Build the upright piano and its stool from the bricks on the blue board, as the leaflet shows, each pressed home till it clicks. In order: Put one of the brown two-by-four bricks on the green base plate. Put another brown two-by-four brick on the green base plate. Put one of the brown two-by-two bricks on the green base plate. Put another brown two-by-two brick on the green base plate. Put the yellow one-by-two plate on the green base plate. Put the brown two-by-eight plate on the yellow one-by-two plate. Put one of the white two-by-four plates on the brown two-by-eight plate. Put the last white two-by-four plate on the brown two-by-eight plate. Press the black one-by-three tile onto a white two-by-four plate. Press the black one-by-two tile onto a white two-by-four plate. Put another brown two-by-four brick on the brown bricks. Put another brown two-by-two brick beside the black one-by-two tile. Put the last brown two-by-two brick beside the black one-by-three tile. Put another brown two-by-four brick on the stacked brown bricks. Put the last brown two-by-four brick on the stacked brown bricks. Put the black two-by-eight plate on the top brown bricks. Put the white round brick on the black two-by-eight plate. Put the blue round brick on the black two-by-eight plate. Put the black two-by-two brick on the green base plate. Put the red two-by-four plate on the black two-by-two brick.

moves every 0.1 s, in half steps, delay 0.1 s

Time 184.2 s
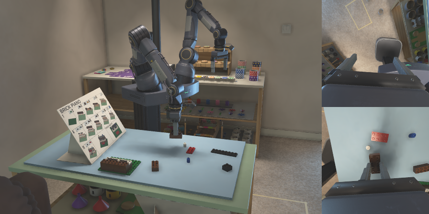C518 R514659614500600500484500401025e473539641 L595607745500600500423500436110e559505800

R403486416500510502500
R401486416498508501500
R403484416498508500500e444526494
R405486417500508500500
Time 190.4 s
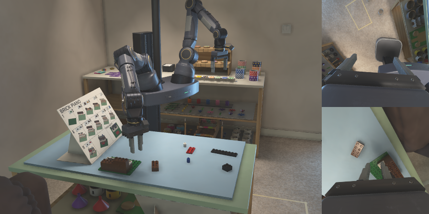C518 R470656563500600500422500438031e458561632 L595607745500600500423500436110e559505800

R570536515500564500500
R556542514500556500500
R541546510498546500500
R521542505498526500500
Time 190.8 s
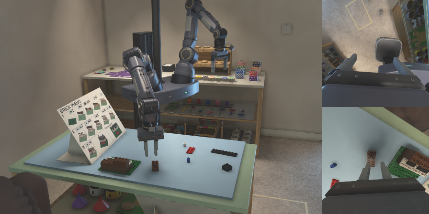C518 R488665567499600500401499486031e468564630 L595607745500600500423500436110e559505800

R507534504500510500500
R501518502
hold
hold
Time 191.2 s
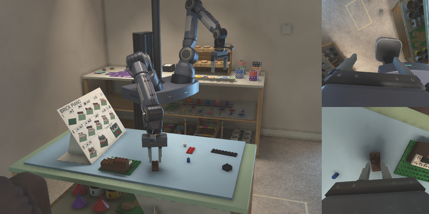C518 R491673568499600500400499499031e471569629 L595607745500600500423500436110e559505800

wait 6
R498498501
hold
hold
hold
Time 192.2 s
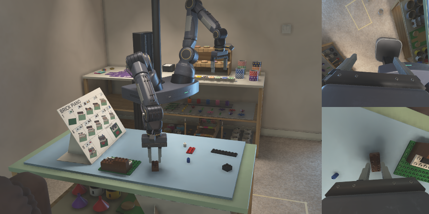C518 R490673567499600500400499499031e471569629 L595607745500600500423500436110e559505800

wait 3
R500504502500498498500
R498510501
R498512501
R500508502
hold
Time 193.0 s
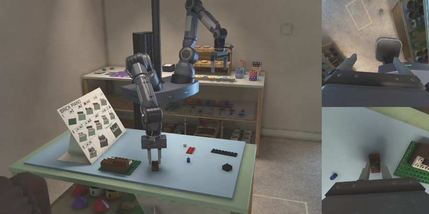C518 R490674567500600500400500498031e471571628 L595607745500600500423500436110e559505800

R500500502
R500500502498500500483
hold
hold
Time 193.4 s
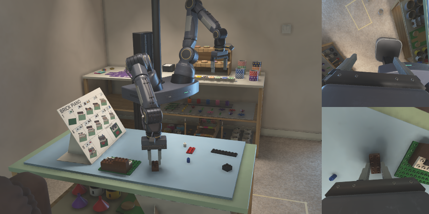C518 R490675567500600500400500498031e471571628 L595607745500600500423500436110e559505800

hold
hold
hold
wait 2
R493476502500492500500
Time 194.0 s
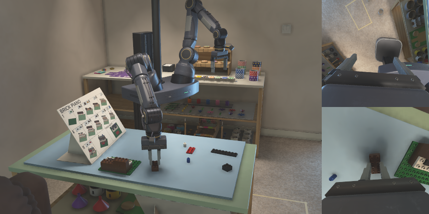C518 R490675567500600500400500498025e471571628 L595607745500600500423500436110e559505800

R483452502500482500500
R457432500500462500500
R430428499500444500500
R408436498500436500500
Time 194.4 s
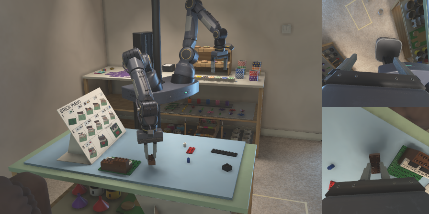C518 R484665567500600500403500477025e467564630 L595607745500600500423500436110e559505800

R399448500500436500500
R395458499500436500500
R395464499500436500500
R391470498500436500500
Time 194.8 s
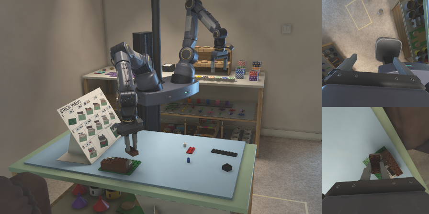C518 R462655567501600500424501435025e453558634 L595607745500600500423500436110e559505800

R393478498500436500500
R410498498500446500500
R430516499500456500500
R459526500500474502500
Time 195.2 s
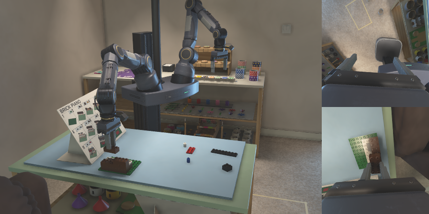C518 R441652566501600501458501409025e441560637 L595607745500600500423500436110e559505800

R483528502
R497516503
R500504502498500500500
hold
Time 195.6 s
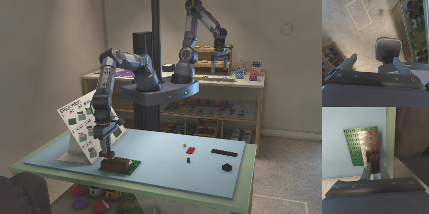C518 R437657566500600501465501406025e439565636 L595607745500600500423500436110e560505800

hold
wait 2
R501498504
hold
R501496502
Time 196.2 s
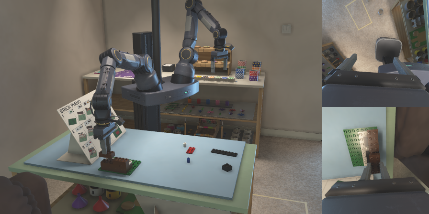C518 R437657566501600500465500406025e439565636 L595607745500600500423500436110e560505800

hold
R501498502
hold
hold
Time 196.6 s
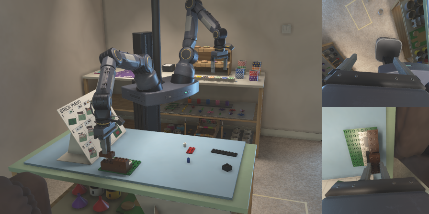C518 R437657566501600500465500406025e439565636 L595607745500600500423500436110e560505800

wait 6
R501504502
R503510503
R503516503
R501520502
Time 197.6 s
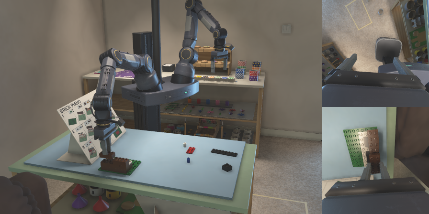C518 R438659566501600500465500406025e439565636 L595607745500600500423500436110e560505800

R500516502
R500510502
R501506502
R501504502
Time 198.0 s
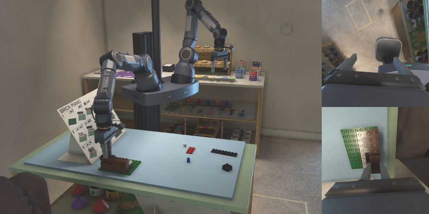C518 R438663566501600500465500406025e439568635 L595607745500600500423500436110e559505800

R501500502
R501500502
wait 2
R501512502
R501522502
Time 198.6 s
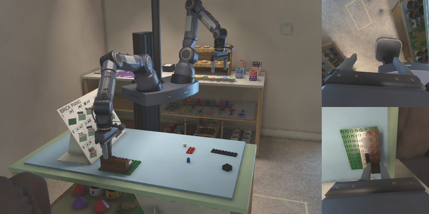C518 R438663566500600500465500406025e440568635 L595607745500600500423500436110e560505800

R501528502
R501534502
R501530502
hold
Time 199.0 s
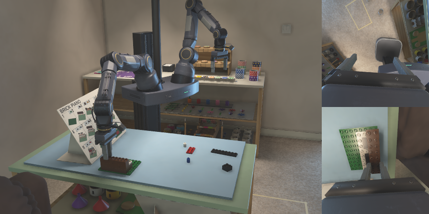C518 R438664566500600500465500406025e440570635 L595607746500600500423500436110e560505800

hold
R501514502502500499510e493510504
R501500502502500499506
R501498504
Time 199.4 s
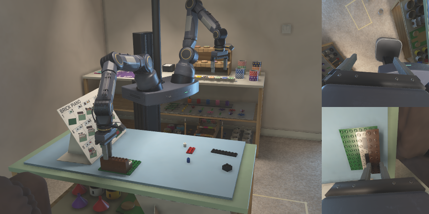C518 R438664566500600500465500406025e439570635 L595607746500600500423500436110e560505800

hold
hold
R500498502
hold
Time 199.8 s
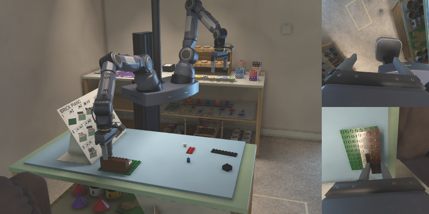C518 R438664566501600501465501406031e439570635 L595607745500600500423500436110e559505800

hold
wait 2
R505474503
R517452506
R550444512498502501500
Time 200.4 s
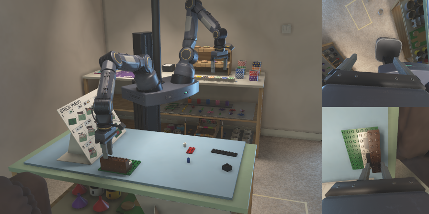C518 R439661566501600501465501406031e439568635 L595607745500600500423500436110e559505800

R585456521
R611472527500502500500
R616492529500504500500
R622504530
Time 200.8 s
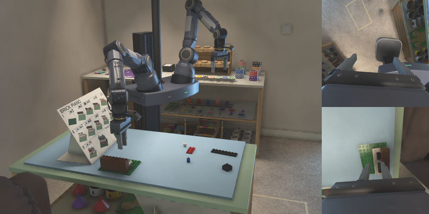C518 R455654569500600500464500407031e444556637 L595607745500600500423500436110e559505800

R620508530500502500500
R620510530500504500500
R624510531500504498500
R620510530
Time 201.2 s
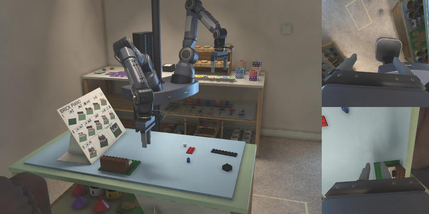C518 R481655575500600500461500408031e456552635 L595607745500600500423500436110e559505800

R624512531500502500500e563510489
R624512531500504500500
R618510529500504500500
R618510529500502500500
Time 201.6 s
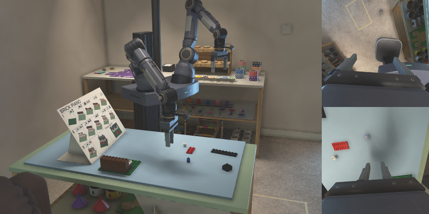C518 R511659582500600500459500409031e470553633 L595607745500600500423500436110e559505800

R620510530500502500500
R621510528500504500500
R622510530
R620512530500504500500
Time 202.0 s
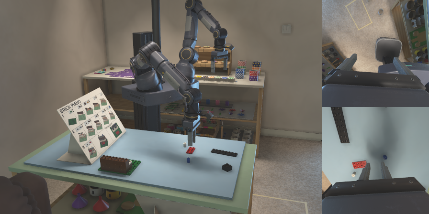C518 R537661588500600500457500410031e488558633 L595607745500600500423500436110e559505800

R622514530
R619520527499502498500
R611526525499502498500
R591536523500504500500
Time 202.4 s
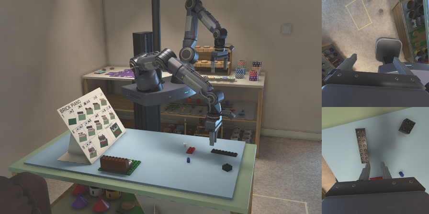C518 R564665594500600500455500411031e507568637 L595607745500600500423500436110e559505800

R567544519
R534542511
R514536503
R502518499
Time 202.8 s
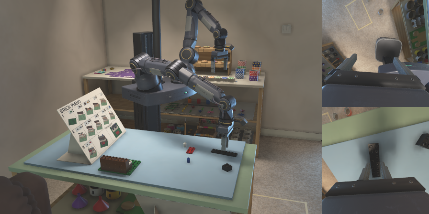C518 R576674598500600501453500411031e520583643 L595607745500600500423500436110e559505800

hold
R498498501
hold
hold
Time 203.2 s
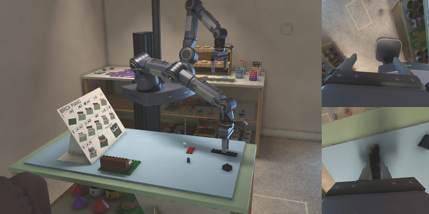C518 R576676598500600500454500411031e521586643 L595607745500600500423500436110e559505800

hold
hold
R496498501
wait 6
R495506503
R494510507
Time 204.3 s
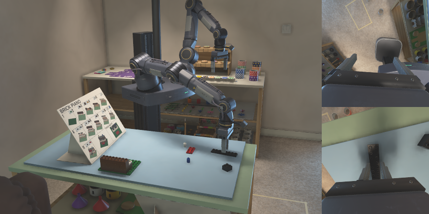C518 R576676597500600500454500411031e521585643 L595607745500600500423500436110e559505800

R494510507
R497506503
R498504501
hold
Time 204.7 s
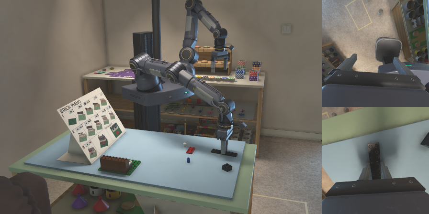C518 R575678598500600500454500411031e520586643 L595607745500600500423500436110e559505800

R498500501
R500500502498500500483
hold
hold
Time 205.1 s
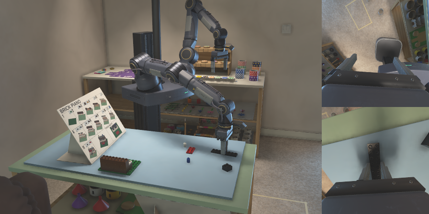C518 R575679598500600500454500411031e520586643 L595607745500600500423500436110e559505800

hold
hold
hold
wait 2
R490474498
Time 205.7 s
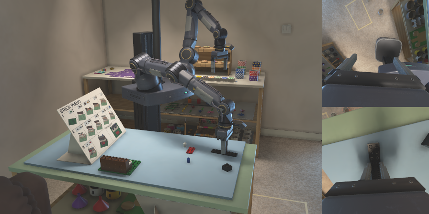C518 R576679598500600500454500411025e520586643 L595607745500600500423500436110e559505800

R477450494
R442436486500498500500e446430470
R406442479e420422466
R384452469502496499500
